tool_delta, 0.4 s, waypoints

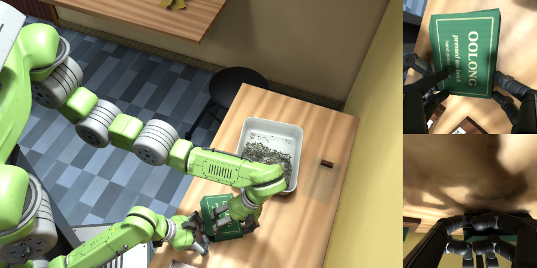R 8 1106 449, 66 73 16, -23 0 97, 0, tips 1 1 147, 18 11 108, -18 11 108, -18 -11 108. L 79 1078 477, -32 95 -5, 94 32 15, 72, tips 18 45 146, 18 -43 147, -18 -43 147, -18 46 146. Base. Camera 1907, 0 80 60, 100 0 0

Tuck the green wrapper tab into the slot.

R498500507500500500500t499499500i500501500m500500500r500500500 L499499501500500500485t501496500i500500500m500500500r500493500 B500500500
